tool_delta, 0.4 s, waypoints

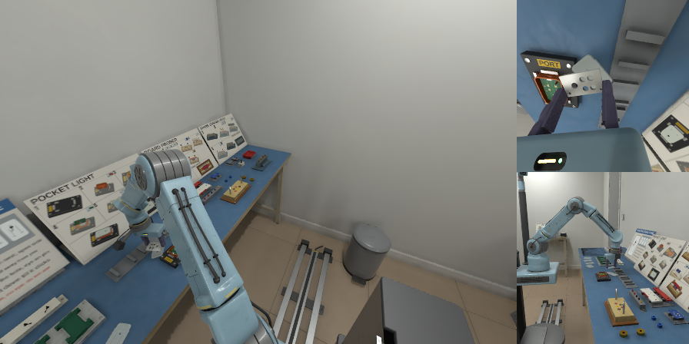R -430 624 491, 2 100 -5, -99 2 10, 55. Base. Camera 691, 0 52 85, 100 0 0

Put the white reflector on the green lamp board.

R505462501508511435490 B500500500
